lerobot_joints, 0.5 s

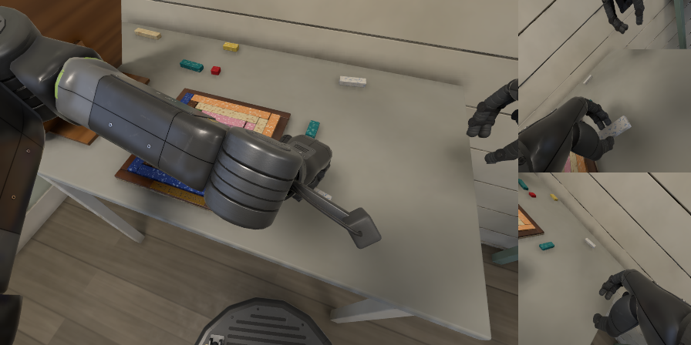R joints 118 79 -85 132 78 -82 54, 424 -297 952, 0 1 -100, 100 0 0, 34, tips 15 23 124, 24 71 126, 6 71 125, -10 40 66, -22 39 59. L joints 106 19 -92 134 51 -84 89, 372 -43 870, 8 -4 -100, -88 47 -9, 18, tips 15 -31 124, 24 -64 125, 6 -65 124, -10 -41 58, -21 -41 52. Torso joints 173. Base. Head 6 47. Camera 159 7 1239, 54 7 -84, 10 -99 -2
{"right_j1.pos": 118.0, "right_j2.pos": 79.3, "right_j3.pos": -85.0, "right_j4.pos": 132.5, "right_j5.pos": 78.0, "right_j6.pos": -82.0, "right_j7.pos": 54.0, "right_grip.pos": 35, "right_thumb_x.pos": 15.0, "right_thumb_y.pos": 22.6, "right_thumb_z.pos": 124.1, "right_index_x.pos": 23.5, "right_index_y.pos": 71.3, "right_index_z.pos": 125.5, "right_middle_x.pos": 6.4, "right_middle_y.pos": 71.1, "right_middle_z.pos": 125.3, "right_ring_x.pos": -9.8, "right_ring_y.pos": 40.3, "right_ring_z.pos": 66.1, "right_little_x.pos": -21.7, "right_little_y.pos": 39.0, "right_little_z.pos": 59.2, "left_j1.pos": 106.1, "left_j2.pos": 19.5, "left_j3.pos": -92.2, "left_j4.pos": 133.8, "left_j5.pos": 51.3, "left_j6.pos": -84.2, "left_j7.pos": 89.4, "left_grip.pos": 19, "left_thumb_x.pos": 15.1, "left_thumb_y.pos": -31.3, "left_thumb_z.pos": 123.8, "left_index_x.pos": 23.9, "left_index_y.pos": -64.0, "left_index_z.pos": 124.9, "left_middle_x.pos": 5.9, "left_middle_y.pos": -64.6, "left_middle_z.pos": 124.5, "left_ring_x.pos": -9.6, "left_ring_y.pos": -40.8, "left_ring_z.pos": 57.8, "left_little_x.pos": -21.4, "left_little_y.pos": -40.6, "left_little_z.pos": 52.2, "t1.pos": 172.8, "forward.pos": 0.0, "left.pos": 0.0, "turn_left.pos": 0.0, "pan.pos": 6.1, "tilt.pos": 47.1}

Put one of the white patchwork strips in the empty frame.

{"right_j1.pos": 118.1, "right_j2.pos": 79.6, "right_j3.pos": -84.9, "right_j4.pos": 132.4, "right_j5.pos": 78.1, "right_j6.pos": -82.0, "right_j7.pos": 53.8, "right_grip.pos": 34, "right_thumb_x.pos": 15.1, "right_thumb_y.pos": 22.3, "right_thumb_z.pos": 124.0, "right_index_x.pos": 23.5, "right_index_y.pos": 70.8, "right_index_z.pos": 125.5, "right_middle_x.pos": 6.4, "right_middle_y.pos": 70.5, "right_middle_z.pos": 125.3, "right_ring_x.pos": -9.9, "right_ring_y.pos": 40.3, "right_ring_z.pos": 65.4, "right_little_x.pos": -21.5, "right_little_y.pos": 39.1, "right_little_z.pos": 59.3, "left_j1.pos": 107.0, "left_j2.pos": 47.7, "left_j3.pos": -98.0, "left_j4.pos": 127.6, "left_j5.pos": 70.1, "left_j6.pos": -40.0, "left_j7.pos": 29.4, "left_grip.pos": 3, "left_thumb_x.pos": 15.8, "left_thumb_y.pos": -40.5, "left_thumb_z.pos": 121.2, "left_index_x.pos": 23.2, "left_index_y.pos": -59.1, "left_index_z.pos": 123.3, "left_middle_x.pos": 5.9, "left_middle_y.pos": -60.5, "left_middle_z.pos": 122.7, "left_ring_x.pos": -10.6, "left_ring_y.pos": -41.8, "left_ring_z.pos": 56.8, "left_little_x.pos": -21.1, "left_little_y.pos": -40.8, "left_little_z.pos": 51.9, "t1.pos": 172.1, "forward.pos": 0.0, "left.pos": 0.0, "turn_left.pos": 0.0, "pan.pos": 6.1, "tilt.pos": 47.1}
